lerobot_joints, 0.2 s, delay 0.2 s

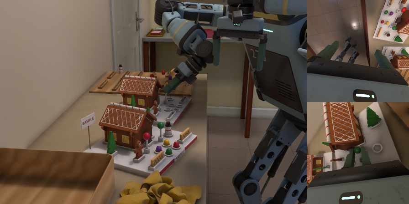R joints 122 25 -117 133 -137 97 163, 448 -135 73, 69 -22 -70, -61 -70 -38, 20. L joints 148 58 -101 118 -66 98 -81, 401 272 265, 0 0 -100, 64 -77 0, 110. Torso joints 434. Base. Camera 920 1105 501, -30 -89 -34, -95 32 -1
{"right_j1.pos": 122.0, "right_j2.pos": 24.7, "right_j3.pos": -117.3, "right_j4.pos": 133.0, "right_j5.pos": -136.8, "right_j6.pos": 97.2, "right_j7.pos": 163.3, "right_grip.pos": 18, "left_j1.pos": 147.9, "left_j2.pos": 58.2, "left_j3.pos": -100.6, "left_j4.pos": 117.8, "left_j5.pos": -65.5, "left_j6.pos": 98.1, "left_j7.pos": -80.5, "left_grip.pos": 100, "t1.pos": 433.7, "forward.pos": 0.0, "left.pos": 0.0, "turn_left.pos": 0.0}

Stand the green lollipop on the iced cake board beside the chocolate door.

{"right_j1.pos": 121.4, "right_j2.pos": 24.6, "right_j3.pos": -117.6, "right_j4.pos": 132.6, "right_j5.pos": -137.3, "right_j6.pos": 97.0, "right_j7.pos": 163.4, "right_grip.pos": 16, "left_j1.pos": 147.9, "left_j2.pos": 58.1, "left_j3.pos": -100.6, "left_j4.pos": 117.7, "left_j5.pos": -65.5, "left_j6.pos": 98.1, "left_j7.pos": -80.6, "left_grip.pos": 100, "t1.pos": 433.6, "forward.pos": 0.0, "left.pos": 0.0, "turn_left.pos": 0.0}
